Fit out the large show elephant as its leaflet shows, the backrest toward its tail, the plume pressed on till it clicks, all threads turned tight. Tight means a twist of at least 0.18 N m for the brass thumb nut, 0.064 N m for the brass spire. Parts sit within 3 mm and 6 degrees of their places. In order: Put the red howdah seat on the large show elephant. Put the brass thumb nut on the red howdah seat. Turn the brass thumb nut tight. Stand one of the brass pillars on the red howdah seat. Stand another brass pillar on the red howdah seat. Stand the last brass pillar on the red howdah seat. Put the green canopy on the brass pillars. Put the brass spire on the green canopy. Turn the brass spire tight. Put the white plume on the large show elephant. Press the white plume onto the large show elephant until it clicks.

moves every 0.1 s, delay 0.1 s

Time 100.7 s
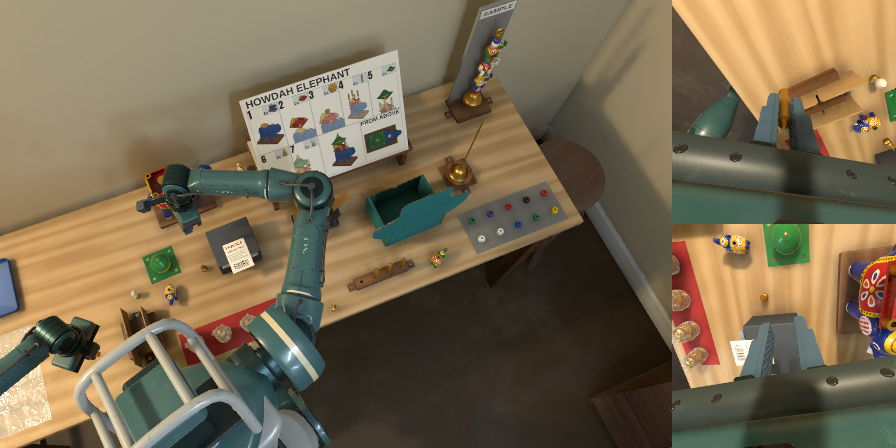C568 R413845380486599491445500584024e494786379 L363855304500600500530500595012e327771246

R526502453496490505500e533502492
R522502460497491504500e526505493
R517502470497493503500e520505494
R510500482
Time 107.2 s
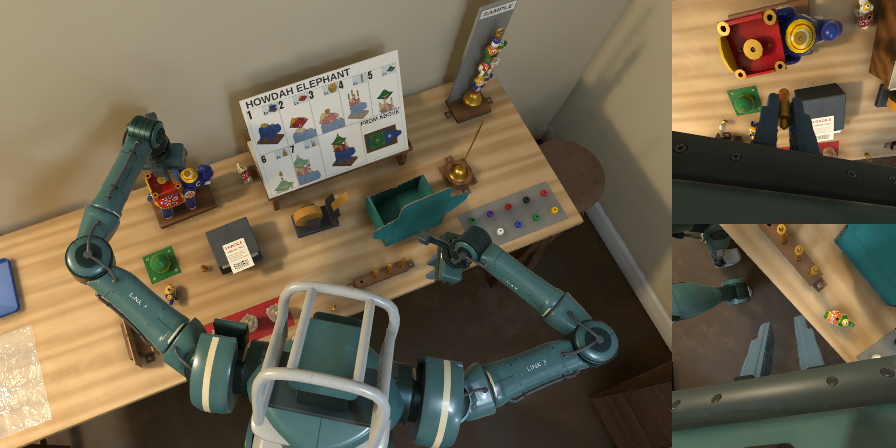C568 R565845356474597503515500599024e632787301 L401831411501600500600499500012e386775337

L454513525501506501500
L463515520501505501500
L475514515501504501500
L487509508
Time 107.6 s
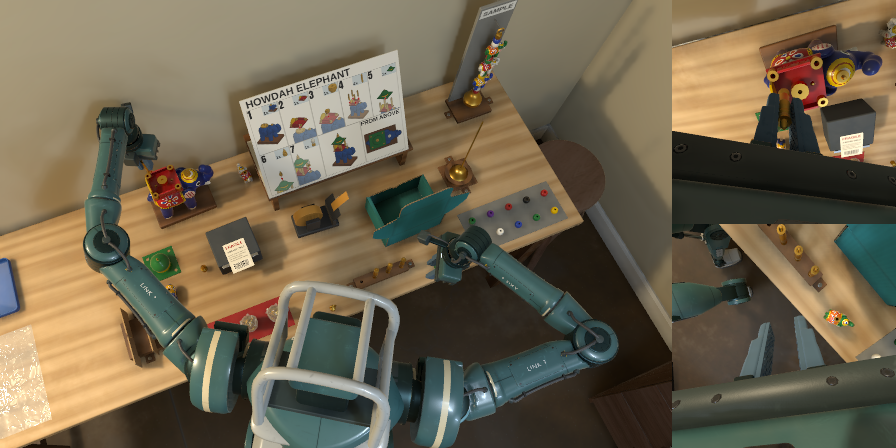C568 R565845356474597503515500599024e632787301 L384836420500600500600500493012e391778344

hold
hold
hold
L499506500
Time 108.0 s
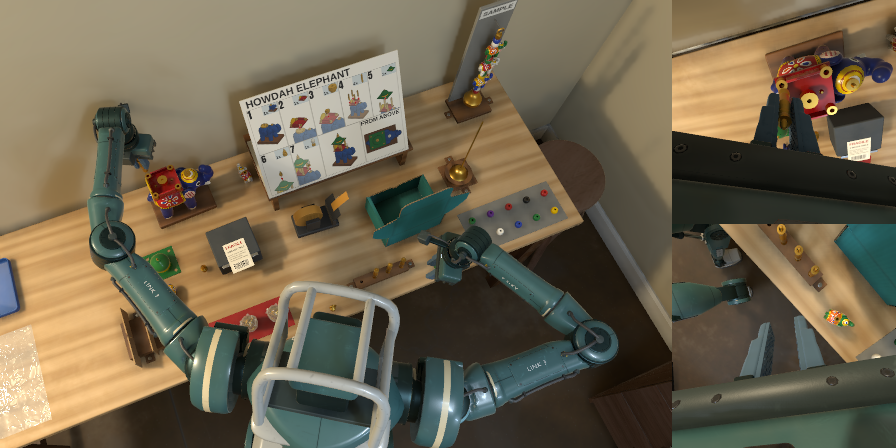C568 R565845356474597503515500599024e632787301 L382838421500600501600500491012e393780346

L498512499
L498514499
L500512499
L500511500
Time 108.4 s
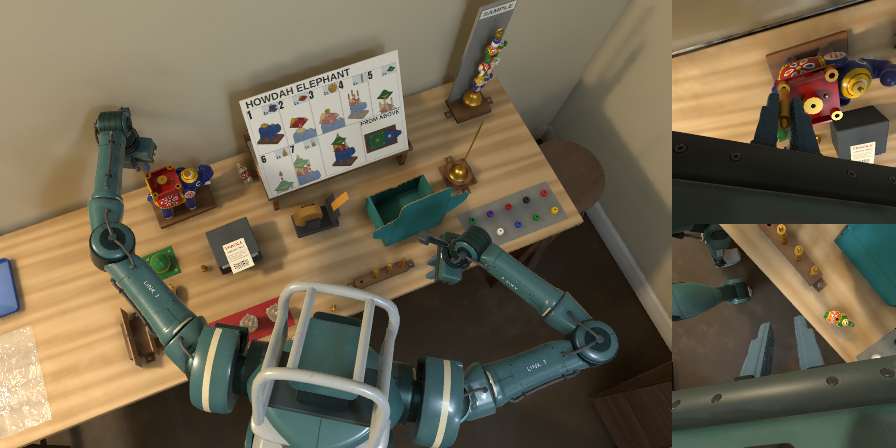C568 R565845356474597503515500599024e632787301 L381842421500600501600500492012e393782346

L500510500
hold
L500502500
hold
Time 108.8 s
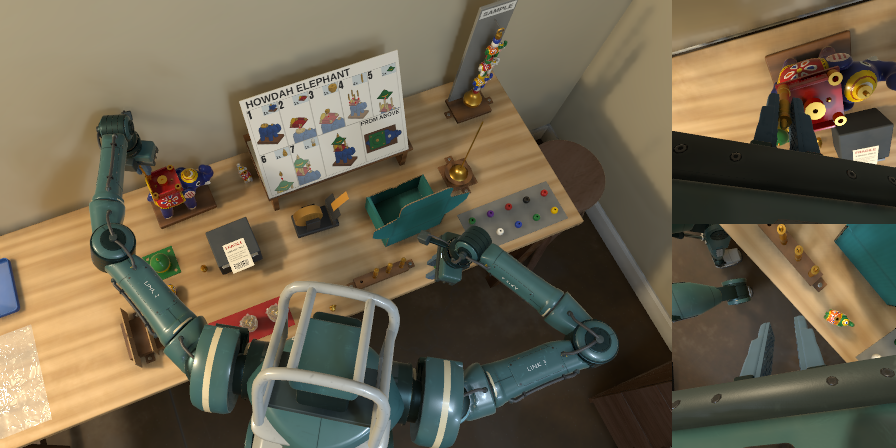C568 R565845356474597503515500599024e632787301 L381845420500600501600500491012e392783346

hold
L500501500500500500512
hold
hold
hold
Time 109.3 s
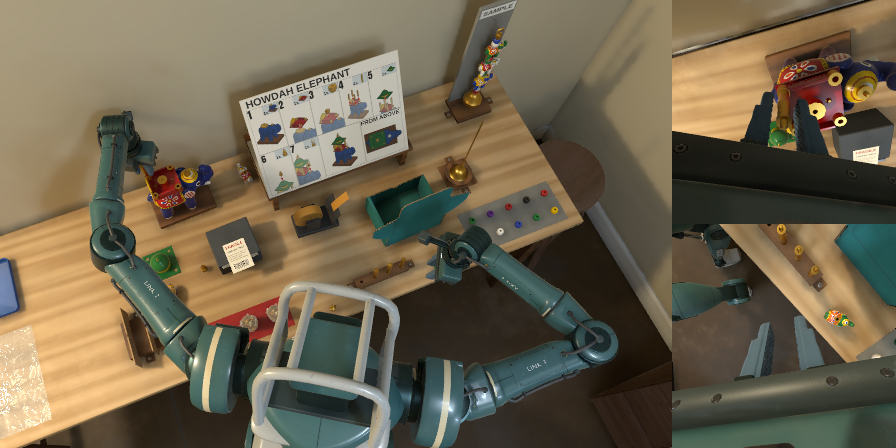C568 R565845356474597503515500599024e632787301 L381845420500600501600500491024e392783346

L500492500
L500479500e502488501
L501468500
L504464499500501500500
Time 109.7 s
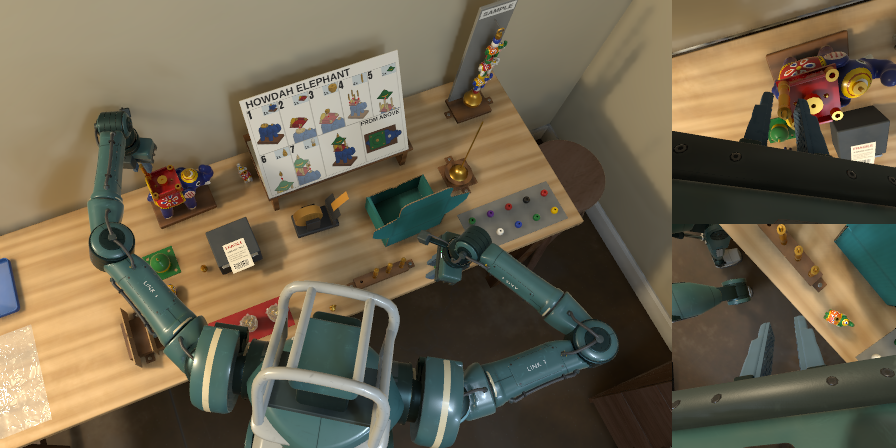C568 R565845356474597503515500599024e632787301 L381840420500600501600500492024e392781346

L512469495
L524479491499503500500
L536490487499504500500
L545498483500505500500
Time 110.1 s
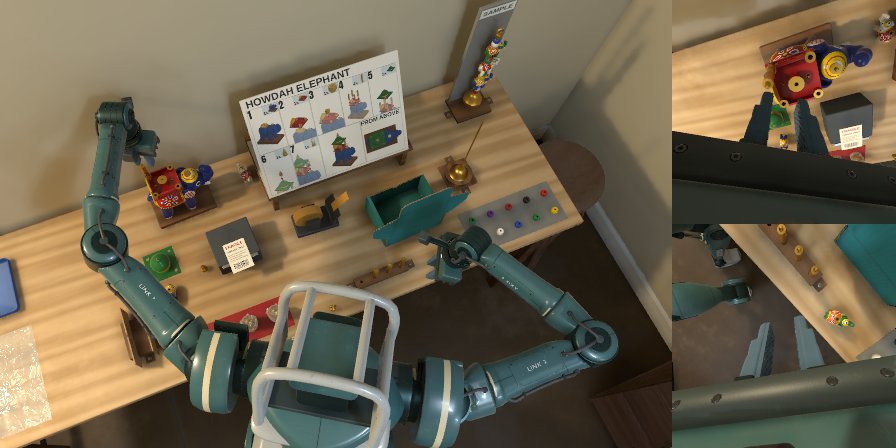C568 R565845356474597503515500599024e632787301 L386829419500600501599500489024e391776344

L551502481500505500500e490496487
L554504480500506499500e495494492
L554506480499506499500
L554508480499506500500
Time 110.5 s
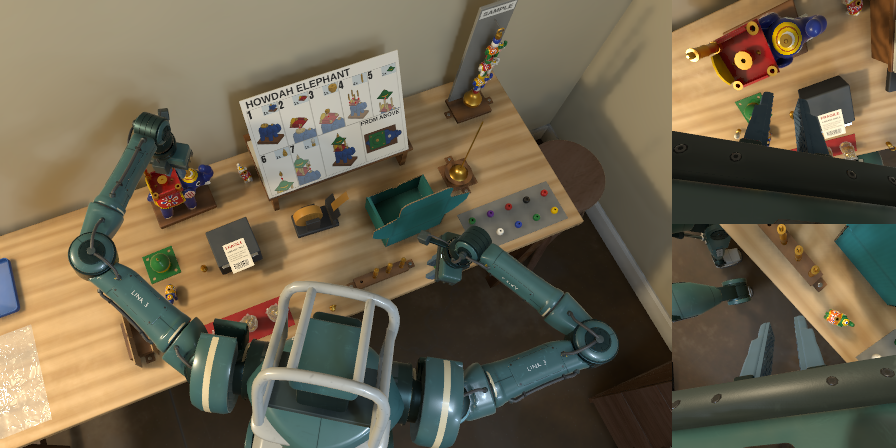C568 R565845356474597503515500599024e632787301 L409830410500600501598500481024e387774338

L554509480499505500500
L554510480499505499500e507496507
L553510481500506499500e510493509
L553510480500506500500
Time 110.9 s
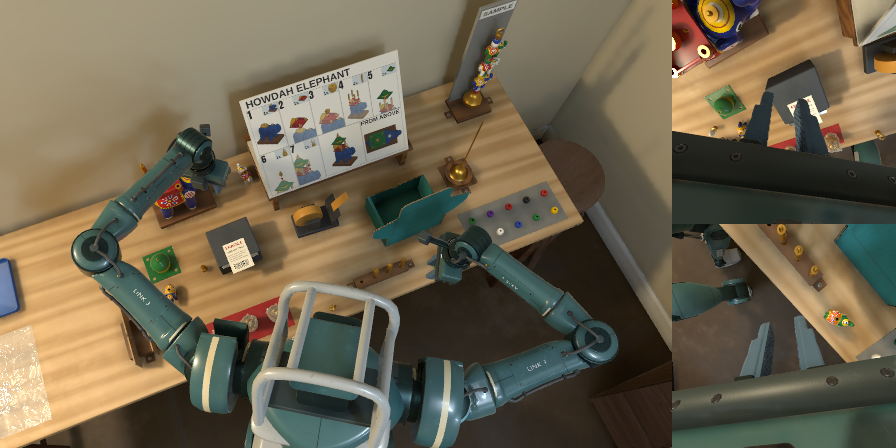C568 R565845356474597503515500599024e632787301 L432833402500600500596500473024e389773340

L553510480499506500500
L553511481499506499500
L553512481500505499500e523495518
L553512480500505499500e527494519
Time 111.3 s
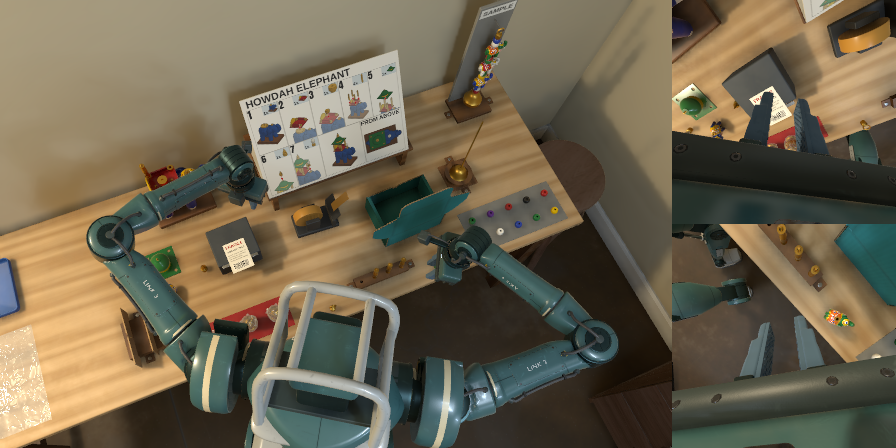C568 R565845356474597503515500599024e632787301 L454838394500600500594500465024e396771346

L553512480500506500500e530495520
L553513481500506499500e533498521
L552514481500506499500e537500521
L552513481500505500500e538500519
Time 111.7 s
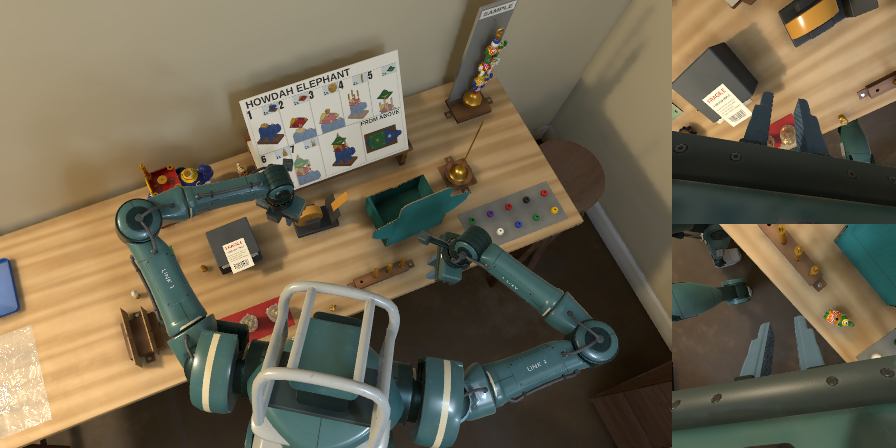C568 R565845356475597503515500599024e632787301 L476843386500600500591500458024e408769354

L552514480500505500500e542502518
L553514480499506499500e544503516
L552516480499506499500
L552516480500505500500
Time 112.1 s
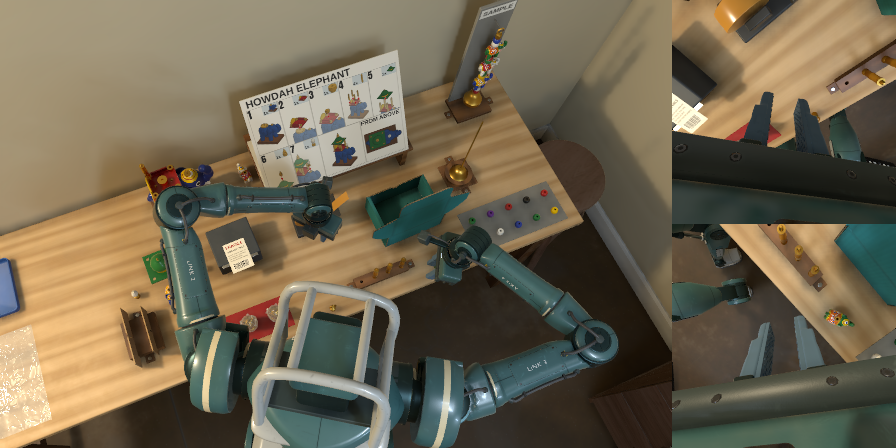C568 R565845356475597503515500599024e632787301 L497849378500600500587500450024e426769362

L552517481500505500500
L551518481500506499500
L550520481500506499500e549513502
L549523482500505499500e551514498
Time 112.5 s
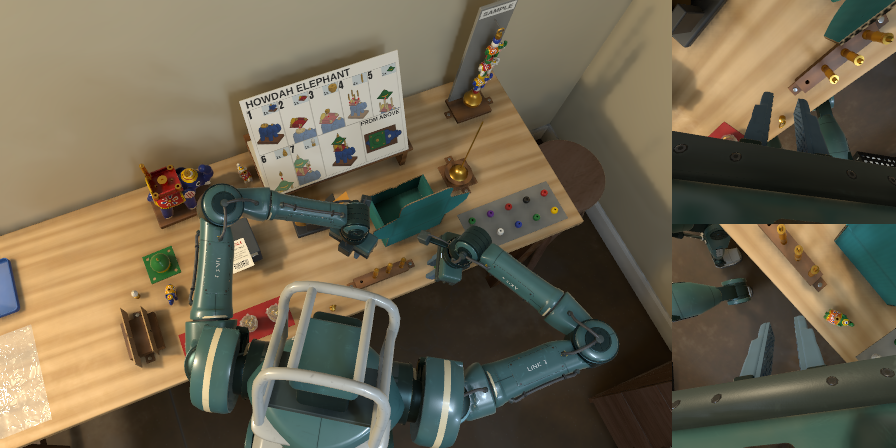C568 R565845356475597503515500599024e632787301 L519856370500600500583500444024e447774366

L541524484500504500500e543518497
L529523489500503500500e530519497
L516516494e516512498
L507508498e506506499
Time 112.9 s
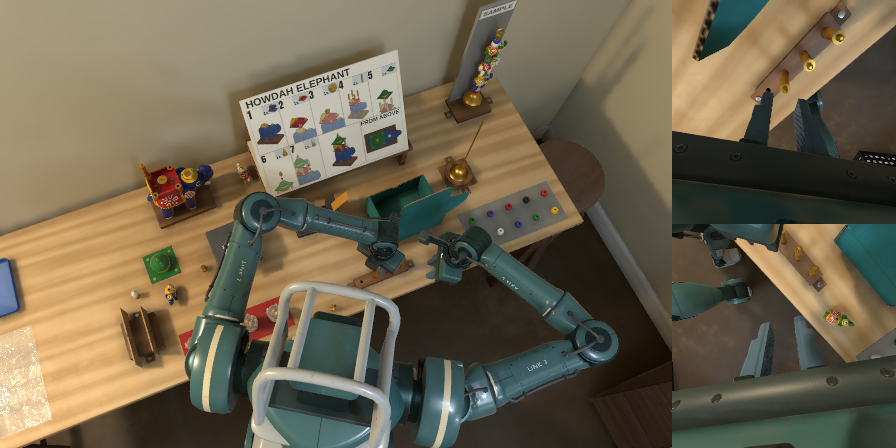C568 R565845356474597503515500599024e632787301 L534866364499600499580500439024e465781365

Le500501500
L500500500
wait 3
L499500500
hold
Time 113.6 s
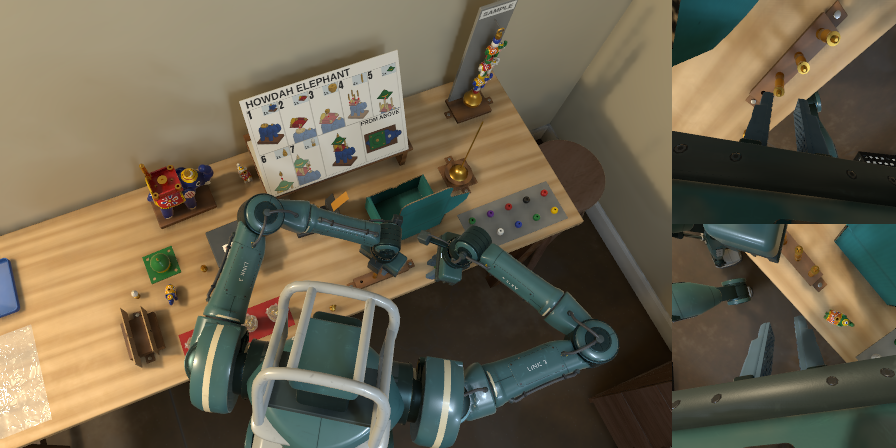C568 R565845356474597503515500599024e632787301 L535867364500600500580500439024e466783365

hold
hold
L498510502500501499500
L496520504
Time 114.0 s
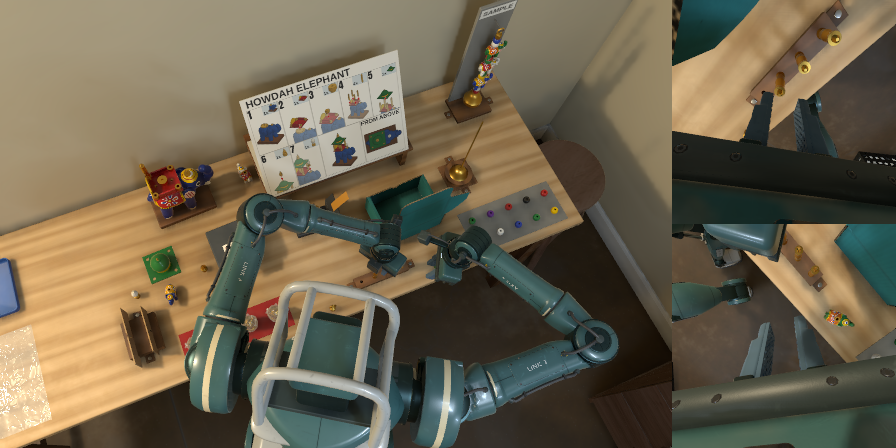C568 R565845356474597503515500599024e632787301 L535867364500600500579500439024e466783365

L496527503
L499526501e506511499
L500524500501500500500e506512499
L501519501501500500482e505511499
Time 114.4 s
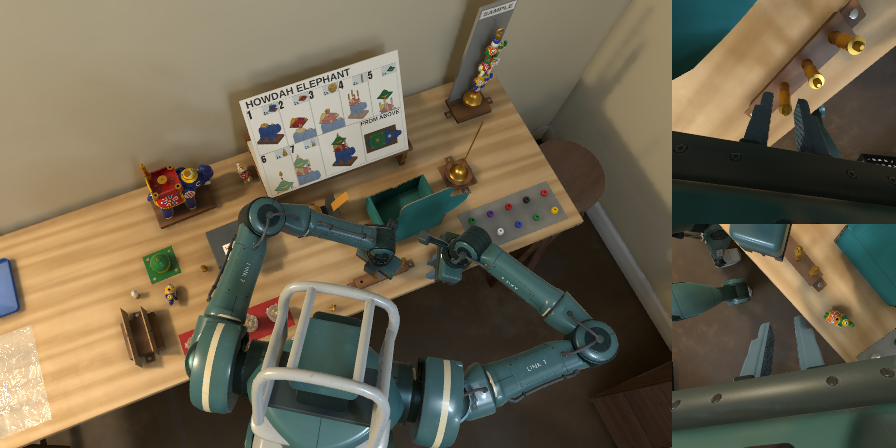C568 R565845356474597503515500599024e632787301 L534878365500600500579499439024e466788365

L500511500
L500505500
hold
hold
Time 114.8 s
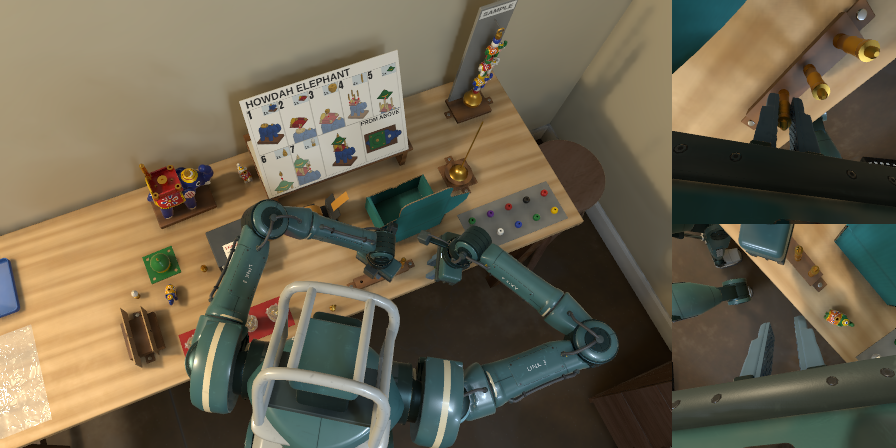C568 R565845356474597503515500599024e632788301 L534882365500600500579500439012e468791365

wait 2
L500487500
L499473500
L497461501500499500500
L493459503500498500500e487474501
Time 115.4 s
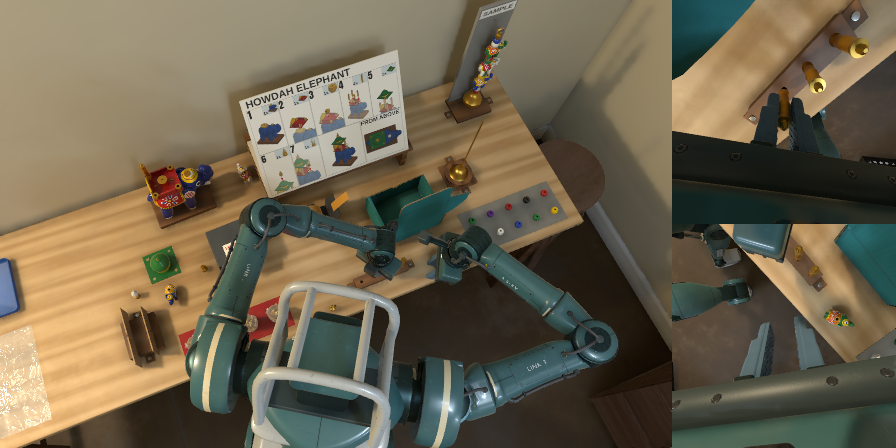C568 R565845356474597503515500599024e632788301 L534877365501600500579500439012e466788365

L483463508500494500500e480473501
L471469513499490500500
L460474518499487500500
L455475521500485500500
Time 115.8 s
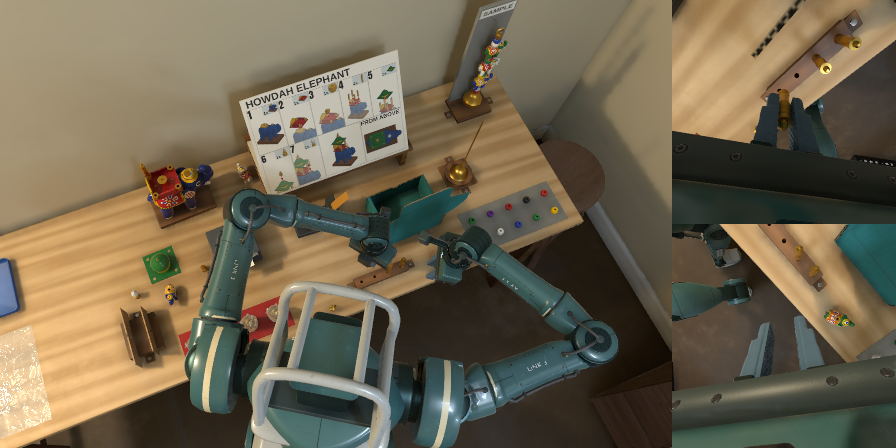C568 R565846356474597503515501599024e632788301 L527861368501600500584500445012e457778366

L453478521500484501500e455484497
L452480522500484501500e456485494
L451482523500484501500e456487491
L451483523500484500500e457491489
